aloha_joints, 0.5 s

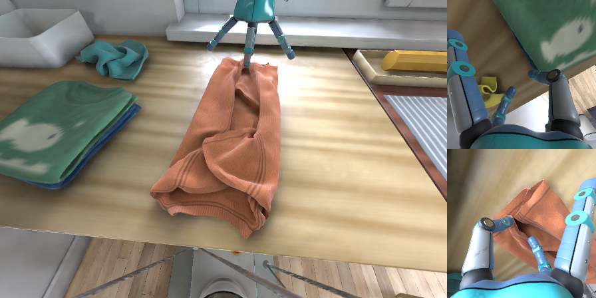R joints 76 15 -70 52 75 -83 -118, 551 -61 43, -1 0 -100, -98 21 1, 39, tips 0 -26 123, 96 0 109, 0 26 124, -96 0 108. L joints 68 96 -87 126 -94 64 -45, 333 410 98, -1 0 -100, -2 -100 0, 32, tips 0 23 123, 96 0 109, 0 -23 123, -93 0 111. Torso joints 400. Base. Head 0 56. Camera 148 0 239, 56 0 -83, 0 -100 0
[1.187, 1.668, -1.518, 2.204, -1.642, 1.113, -0.780, 0.26, 0.000, 0.023, 0.123, 0.096, 0.000, 0.109, 0.000, -0.023, 0.123, -0.093, 0.000, 0.111, 1.321, 0.265, -1.214, 0.906, 1.317, -1.441, -2.052, 0.31, 0.000, -0.026, 0.123, 0.096, 0.000, 0.109, 0.000, 0.026, 0.124, -0.096, 0.000, 0.108, 0.400, 0.000, 0.000, 0.000, 0.002, 0.977]

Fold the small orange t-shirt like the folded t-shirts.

[1.317, 1.519, -1.496, 2.187, -1.586, 1.224, -0.329, 0.27, 0.000, 0.024, 0.123, 0.096, 0.000, 0.108, 0.000, -0.023, 0.123, -0.096, 0.000, 0.108, 1.305, 0.255, -1.221, 0.895, 1.307, -1.424, -2.054, 0.31, 0.000, -0.026, 0.123, 0.096, 0.000, 0.109, 0.000, 0.026, 0.124, -0.097, 0.000, 0.108, 0.400, 0.000, 0.000, 0.000, 0.002, 0.976]
